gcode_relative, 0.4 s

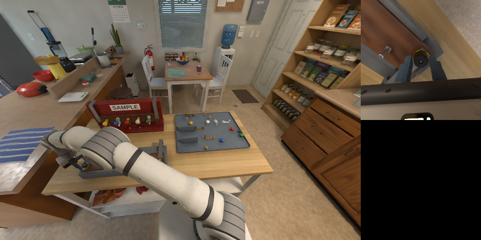R 387 632 97, 0 0 -100, -74 68 0, 32. Base. Camera 6 140 731, 73 -9 -68, -12 -99 0

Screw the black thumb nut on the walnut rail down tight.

G91 G1 X0.2 Y-0.2 Z-0.4 A0.0 B0.0 C0.3 S22.5
